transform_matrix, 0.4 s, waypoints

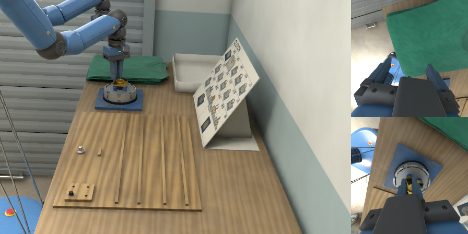R 527 61 100, -1 0 -100, 97 26 -1, 15. L 553 352 137, 0 0 -100, 72 -70 0, 94. Base. Camera 43 -1519 777, 38 80 -46, 91 -40 7
right matrix: -0.259 0.966 -0.005 0.527 0.966 0.259 -0.001 0.061 0.000 -0.005 -1.000 0.100; gripper: 0.015
left matrix: 0.696 0.718 -0.002 0.553 0.718 -0.696 0.003 0.352 0.000 -0.004 -1.000 0.137; gripper: 0.094
base: 0.000 0.000 0.000

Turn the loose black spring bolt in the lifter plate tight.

right matrix: -0.259 0.966 0.003 0.527 0.966 0.259 -0.004 0.061 -0.005 0.002 -1.000 0.100; gripper: 0.006
